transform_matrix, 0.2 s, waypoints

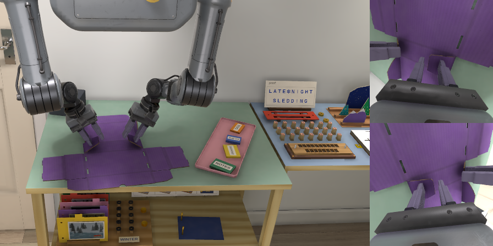R 276 -61 45, -3 46 -89, -4 89 46, 36. L 272 65 45, 2 -46 -89, -3 89 -46, 36. Base. Camera -1019 105 870, 83 -23 -50, -22 -97 8
right matrix: -0.999 -0.043 -0.027 0.276 -0.051 0.887 0.459 -0.061 0.004 0.460 -0.888 0.045; gripper: 0.036
left matrix: -0.999 -0.034 0.016 0.272 -0.038 0.887 -0.460 0.065 0.001 -0.460 -0.888 0.045; gripper: 0.036
base: 0.000 0.000 0.000

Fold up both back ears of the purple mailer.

right matrix: -0.999 -0.045 -0.024 0.275 -0.051 0.921 0.386 -0.051 0.005 0.387 -0.922 0.027
left matrix: -0.999 -0.034 0.017 0.273 -0.038 0.920 -0.391 0.054 -0.002 -0.391 -0.920 0.027
